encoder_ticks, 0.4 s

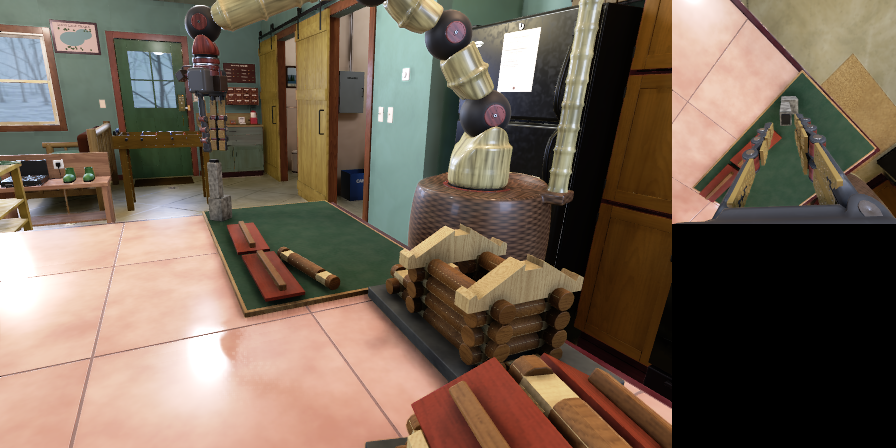R joints 39 32 17 61 0 70 -155, 593 -451 219, 0 1 -100, -90 -44 0, 35. Torso joints 293. Camera 1075 524 331, -66 -69 -30, -73 68 1
2491,2411,2241,2746,2053,2844,280,35,293

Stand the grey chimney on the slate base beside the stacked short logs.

2496,2420,2245,2743,2050,2830,277,35,293
